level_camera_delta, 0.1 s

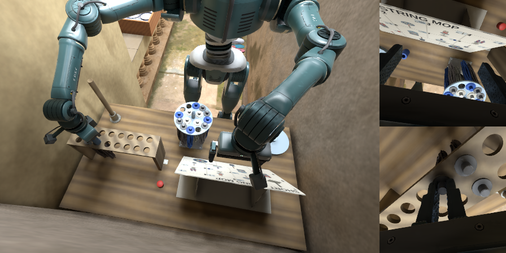R -355 623 282, 1 100 1, -81 0 58, 12. L 128 468 152, 1 100 0, -99 1 14, 110. Base. Camera 841, 1 87 49, 100 -2 0

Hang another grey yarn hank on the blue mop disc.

R499463499500500500488 L500500500 B500500500
